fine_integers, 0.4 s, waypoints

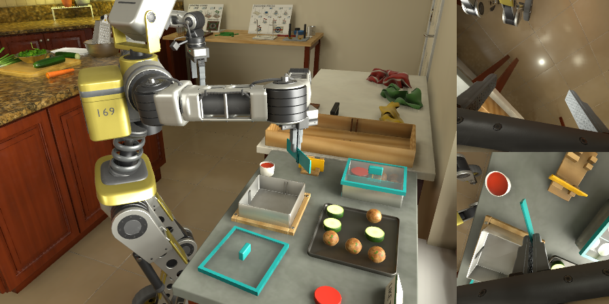R 450 -160 134, 0 0 -100, 100 -5 0, 3. L 274 296 250, 0 0 -100, 0 100 0, 110. Base. Camera -46 -1061 637, 27 85 -45, 95 -32 -4
45021,-16047,13401,22697,21629,0,293,27377,29575,24965,-1,-31411,12,11000,0,0,0

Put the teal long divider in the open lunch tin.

37739,-22964,12698,27777,14690,-151,0,27468,29564,25022,0,-31418,-1,11000,54,-4,-3
